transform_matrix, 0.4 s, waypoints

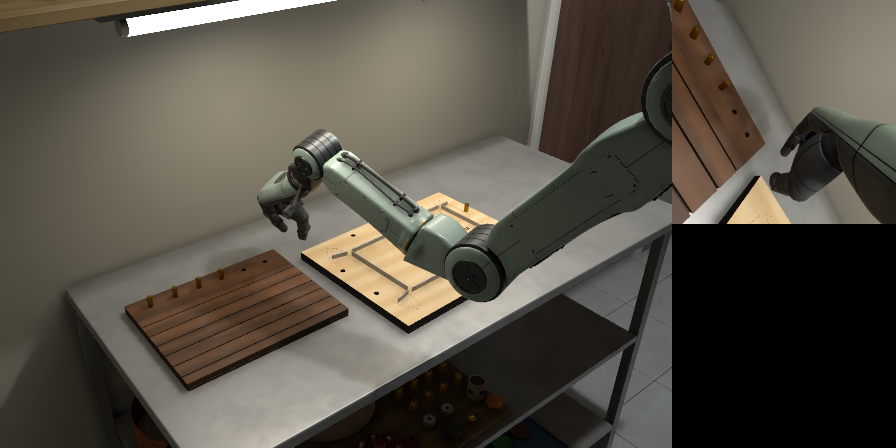R 757 156 75, 10 -33 -94, 95 31 -1, 18, tips 20 31 148, 20 82 150, 8 53 89, -14 49 79. Camera -299 771 798, 71 -49 -50, -57 -82 -1
matrix: -0.297 0.949 0.104 0.757 0.891 0.314 -0.329 0.156 -0.345 -0.005 -0.939 0.075; gripper: 0.018; thumb: 0.020 0.031 0.148; index: 0.020 0.082 0.150; middle: 0.008 0.053 0.089; ring: -0.014 0.049 0.079

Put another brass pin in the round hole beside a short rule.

matrix: -0.287 0.952 0.105 0.758 0.896 0.306 -0.323 0.312 -0.340 0.002 -0.941 0.073; gripper: 0.017; index: 0.020 0.082 0.149
